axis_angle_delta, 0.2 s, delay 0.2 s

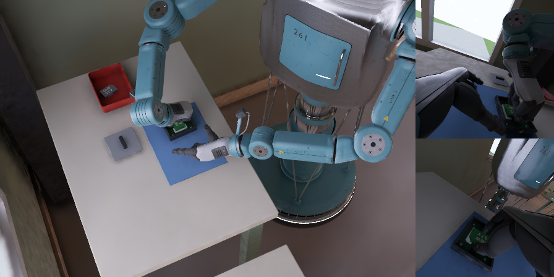R 429 -259 26, -10 -22 -97, -89 46 -2, 15, tips 15 25 124, 15 66 125, 7 44 64. L 470 -177 48, -20 -86 -47, -98 22 3, 72, tips 16 12 123, 16 -106 124, 6 -44 74. Base. Camera 1101 369 1340, -43 -33 -84, -58 81 -2

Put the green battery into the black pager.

right position: 0.0 0.1 -0.1; rotation: -0.94 0.29 0.19 4.0; gripper: 0.0; thumb: 0.1 1.4 -0.4; index: 0.2 -1.3 -0.3; middle: 0.0 0.1 -0.2
left position: 0.0 0.0 0.0; gripper: 7.2; thumb: 0.1 0.0 0.0; index: 0.0 0.0 0.0; middle: 0.0 0.0 0.0
